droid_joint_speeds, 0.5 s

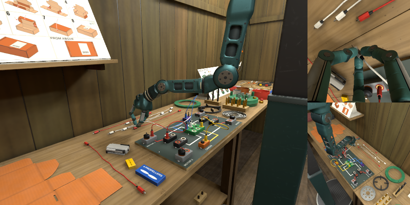R joints -23 -1 87 11 -27 167, 470 180 61, 29 16 -94, -83 -46 -33, 8, tips 0 -11 150, 11 6 151, -11 6 151. Torso joints 796. Base. Camera -172 689 396, 69 -68 -27, -71 -71 -3

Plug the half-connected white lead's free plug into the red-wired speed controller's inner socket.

[0.00, 0.01, 0.27, -0.07, -0.35, 0.05, 0.98, 0.000, 0.007, -0.004, -0.010, -0.004, -0.008, 0.009, -0.004, -0.008, 0.000, 0.000, 0.000, 0.000]
